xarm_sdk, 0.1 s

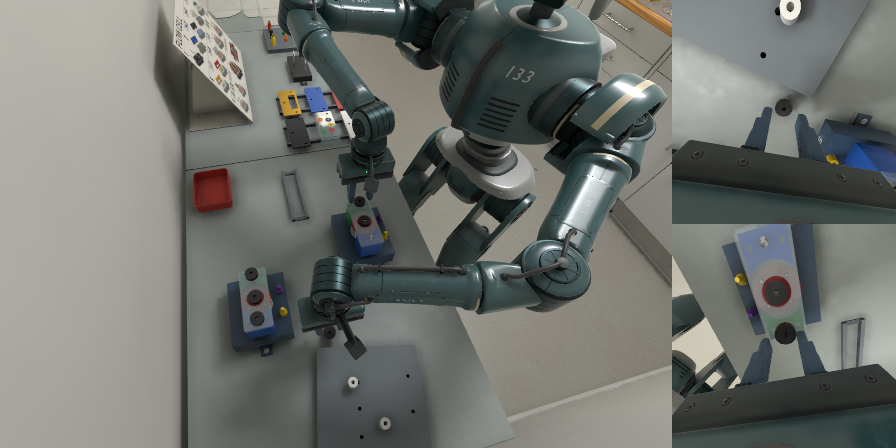R 370 -34 111, 1 0 -100, 94 -34 1, 34. L 585 162 46, 0 0 -100, 94 -35 0, 32. Base. Camera 713 322 711, -35 -44 -83, -82 56 4
right.set_servo_cartesian([370.1, -34.0, 110.9, 179.4, 0.1, 70.0])
right.set_gripper_position(264)
left.set_servo_cartesian([585.2, 162.0, 46.0, 180.0, -0.3, 69.6])
left.set_gripper_position(250)
base.move(0.0, 0.0, 0.0)

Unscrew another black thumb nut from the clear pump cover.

right.set_servo_cartesian([378.7, -24.0, 109.9, 179.4, 0.0, 69.7])
right.set_gripper_position(262)
left.set_servo_cartesian([585.0, 163.2, 46.0, 179.9, -0.2, 69.6])
